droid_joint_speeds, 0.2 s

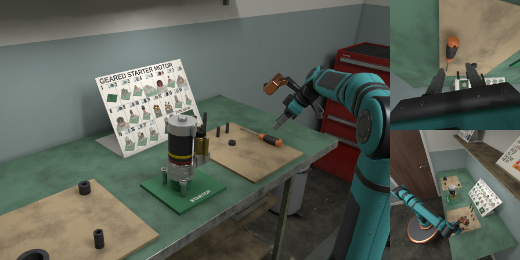R joints 58 -6 109 33 67 -82, 460 -436 108, 54 8 -84, -21 98 -4, 50. Base. Camera 8 739 654, 52 -73 -44, -80 -59 4

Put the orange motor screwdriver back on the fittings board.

[-0.15, 0.15, -0.60, -0.71, 0.93, -0.65, 0.55, 0.000, 0.000, 0.00]
